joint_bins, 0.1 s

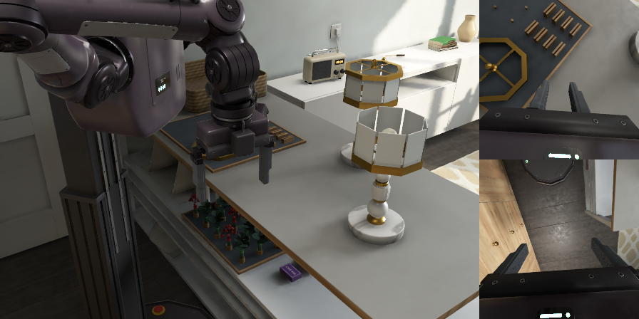R joints 160 53 -145 125 -76 33 -169, 382 -278 1161, 0 0 -100, 69 72 0, 110. L joints 80 116 -128 128 -40 -55 -7, 195 520 887, 10 53 -84, 99 -8 7, 34. Torso joints 808. Base. Camera 613 -943 1594, -27 83 -48, 95 31 -1

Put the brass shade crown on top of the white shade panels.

128 128 128 128 128 128 128 255 111 126 120 123 158 123 119 79 127 128 128 128
